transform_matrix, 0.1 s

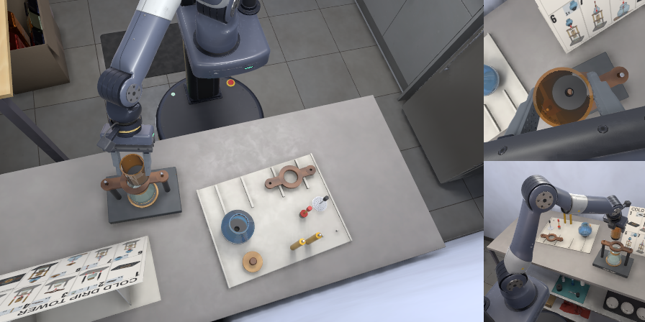R 535 -343 276, 46 -13 -88, -28 -96 0, 58. Base. Camera 878 -243 1103, -33 19 -92, 28 95 9
matrix: 0.841 -0.278 0.463 0.535 -0.245 -0.961 -0.131 -0.343 0.482 -0.004 -0.876 0.276; gripper: 0.058
base: 0.000 0.000 0.000

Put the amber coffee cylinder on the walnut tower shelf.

matrix: 0.829 -0.328 0.452 0.524 -0.289 -0.945 -0.157 -0.357 0.478 0.000 -0.878 0.264; gripper: 0.048
